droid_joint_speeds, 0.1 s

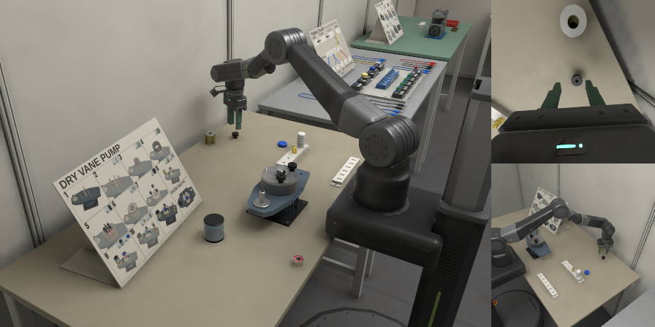R joints 20 73 35 0 72 -79, 719 -307 67, -1 0 -100, 86 -51 -1, 48. Torso joints 525. Base. Camera -133 1116 799, 43 -76 -48, -87 -50 1

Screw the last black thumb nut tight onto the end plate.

[0.00, 0.00, 0.00, 0.00, 0.00, 0.00, 0.57, 0.000, 0.000, 0.000, 0.00]
